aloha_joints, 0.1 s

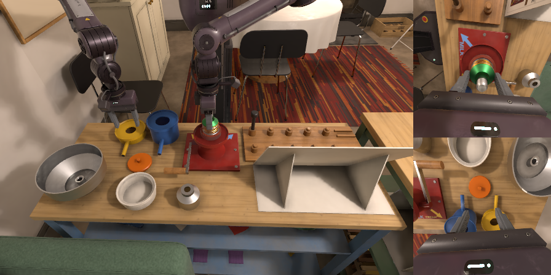R joints 106 60 -124 101 -69 4 -54, 462 -335 168, 0 0 -100, 6 -100 0, 60. L joints 96 1 -113 85 -68 8 81, 448 -45 158, 0 1 -100, 100 -5 0, 57. Torso joints 734. Base. Camera 1072 -38 691, -71 -2 -70, 1 100 -4
[1.683, 0.018, -1.977, 1.477, -1.183, 0.146, 1.418, 0.52, 1.847, 1.047, -2.165, 1.758, -1.197, 0.072, -0.946, 0.55, 0.734, 0.000, 0.000, 0.000]

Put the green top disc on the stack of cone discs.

[1.682, 0.017, -1.978, 1.476, -1.183, 0.145, 1.417, 0.69, 1.847, 1.047, -2.165, 1.758, -1.197, 0.072, -0.946, 0.55, 0.734, 0.000, 0.000, 0.000]
